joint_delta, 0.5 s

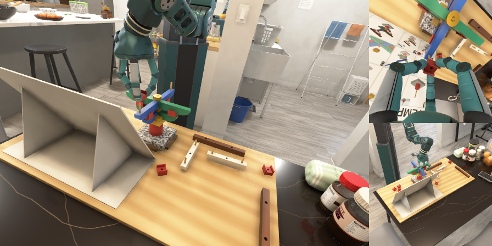R joints 50 20 92 -36 -107 -102, 306 -340 232, 8 6 -99, 76 64 10, 25, tips 0 -18 150, 19 11 151, -19 11 152. Torso joints 831. Base. Camera 765 -458 444, -72 43 -54, 44 89 12

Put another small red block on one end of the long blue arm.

R499499473501525503485t500506497i482494492m517494492 B500500500
